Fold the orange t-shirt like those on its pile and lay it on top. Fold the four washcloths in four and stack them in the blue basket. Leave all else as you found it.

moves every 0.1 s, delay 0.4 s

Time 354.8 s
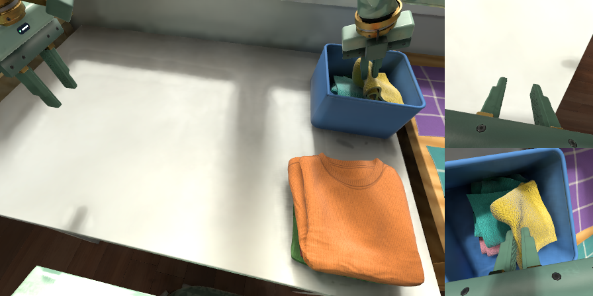C558 R587586355542591502588460477009e585521287 L432567319500600500480500402037e373524278 E512557

R493509500501500503500
R496505500
R498501500500499501500
hold
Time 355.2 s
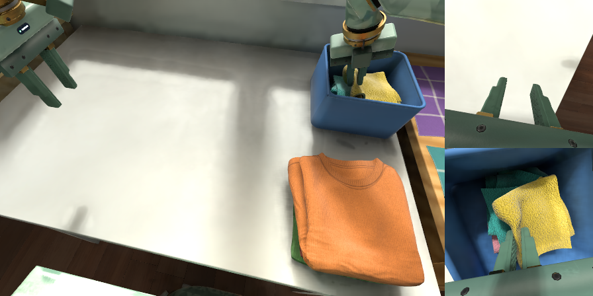C558 R582593357536593503591465477009e584526288 L432567319500600500480500402037e373524278 E512557

R500499500500500501500
hold
hold
R500499499500500500515
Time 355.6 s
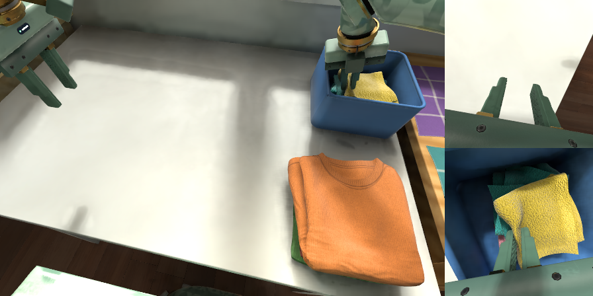C558 R580595357534594503592467477009e584527288 L432567319500600500480500402037e373524278 E512557

R500498499
R499498500501500502500
R498499500501499505500
R497500500501499507500
